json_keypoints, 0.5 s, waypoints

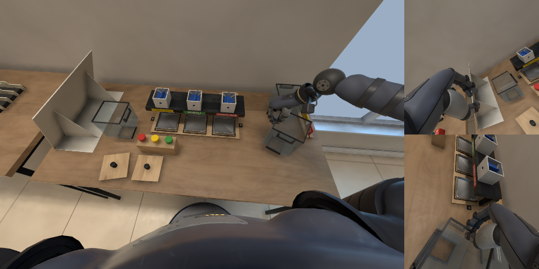R 438 -375 906, -16 -16 -97, 69 69 -23, 0, tips 16 41 124, 24 53 124, 7 54 125, -10 43 57, -20 38 54. L 399 409 1176, 25 -4 -97, -95 16 -25, 16, tips 15 -31 124, 24 -62 125, 7 -62 125, -9 -40 66, -21 -39 60. Base. Camera 118 -11 1405, 52 -8 -85, -16 -99 0
{"right": {"points": [457.1, -355.1, 1022.5, 431.5, -381.8, 907.9, 445.2, -368.0, 903.4], "thumb": [15.9, 41.3, 123.8], "index": [24.4, 53.2, 124.4], "middle": [6.7, 53.7, 124.6], "ring": [-9.7, 42.9, 56.6], "little": [-20.3, 38.1, 54.1]}, "left": {"points": [369.2, 414.5, 1292.6, 382.0, 412.1, 1171.9, 416.5, 406.3, 1181.1], "thumb": [15.1, -31.0, 124.0], "index": [24.1, -62.0, 125.1], "middle": [6.6, -62.4, 125.4], "ring": [-9.5, -39.9, 65.6], "little": [-21.3, -39.1, 59.7]}, "base": [0.0, 0.0, 0.000]}

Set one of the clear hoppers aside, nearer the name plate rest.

{"right": {"points": [455.0, -354.3, 1009.2, 430.0, -381.4, 894.6, 444.2, -367.2, 890.0], "thumb": [21.6, 77.3, 102.8], "index": [19.4, 36.2, 116.0], "middle": [4.5, 35.9, 113.8], "ring": [-10.0, 42.4, 56.0], "little": [-19.6, 38.0, 54.3]}, "left": {"points": [369.1, 415.0, 1292.4, 381.9, 412.6, 1171.8, 416.3, 406.8, 1181.0], "thumb": [14.6, -30.3, 123.9], "index": [24.3, -61.9, 125.1], "middle": [6.6, -63.1, 125.5], "ring": [-9.5, -39.9, 65.7], "little": [-20.9, -39.2, 59.1]}, "base": [-0.1, 0.0, 0.000]}
